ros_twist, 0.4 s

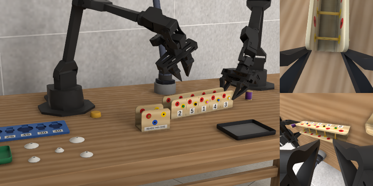R 358 -135 160, -31 46 -83, 6 -86 -50, 28. L 281 133 40, 6 -49 -87, -99 -10 -1, 61. Camera 1323 -754 404, -87 41 -26, 43 91 1

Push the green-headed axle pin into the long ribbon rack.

right_twist: {linear: {x: 0.000, y: 0.000, z: 0.000}, angular: {x: 0.00, y: 0.00, z: 0.00}}
right_gripper: {position: 0.028}
left_twist: {linear: {x: -0.001, y: 0.012, z: 0.013}, angular: {x: 0.01, y: 0.00, z: -0.01}}
left_gripper: {position: 0.066}
